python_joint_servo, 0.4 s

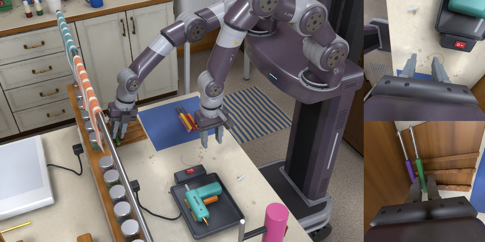R joints -12 85 -2 39 -6 40 -75, 690 -64 829, 32 1 -95, -95 -2 -32, 19. L joints -3 36 13 109 0 23 -86, 429 173 899, -1 0 -100, 100 2 -1, 40. Torso joints 728. Base. Camera 823 1033 1780, -25 -72 -64, -93 36 -4
right.servo_j([-0.217, 1.477, -0.040, 0.678, -0.100, 0.703, -1.305])
right.gripper.move(0.019)
left.servo_j([-0.046, 0.621, 0.220, 1.908, -0.004, 0.400, -1.506])
left.gripper.move(0.040)
torso.move(0.728)
base.move(0.000, 0.000, 0.000)

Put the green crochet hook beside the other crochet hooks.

right.servo_j([-0.218, 1.462, -0.034, 0.694, -0.099, 0.700, -1.305])
right.gripper.move(0.018)
